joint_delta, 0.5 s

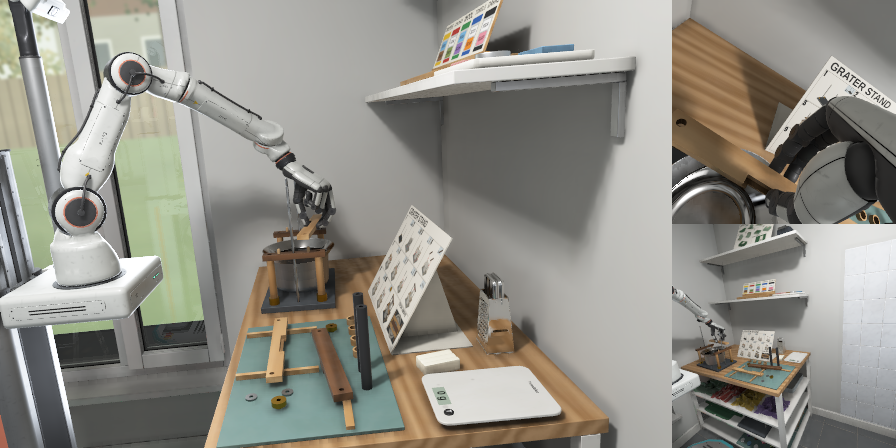R joints -31 22 101 -46 44 52, 630 279 229, -9 0 -100, 98 -16 -9, 16, tips 21 48 176, 33 85 178, 8 85 177, -15 61 79, -31 59 72. Torso joints 586. Base. Camera 656 -1246 554, 3 98 -21, 100 -5 -8

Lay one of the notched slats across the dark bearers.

R487494537510423497485t503530489i498483494m500486494r500500500l501499500 B500500500
